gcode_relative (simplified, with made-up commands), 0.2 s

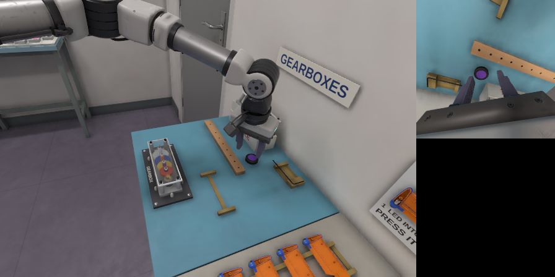R 704 -423 48, 15 -1 -99, 12 99 1, 50. Base. Camera 241 -512 444, 70 33 -63, 47 -88 5

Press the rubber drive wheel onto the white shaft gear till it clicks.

G91 G1 X2.7 Y-6.9 Z-6.3 A-0.2 B-0.4 C1.1 S50.5
